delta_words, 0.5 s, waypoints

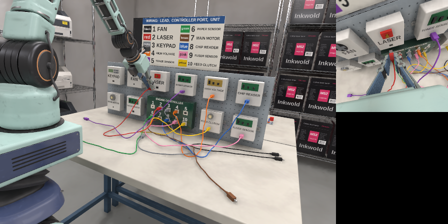R -82 138 1058, 35 70 63, 87 0 -49, 15. Base. Camera 369, 2 24 97, 100 -7 0

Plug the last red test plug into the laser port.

R right 14 up 3 away 12 ccw 1 close 15 B500500500
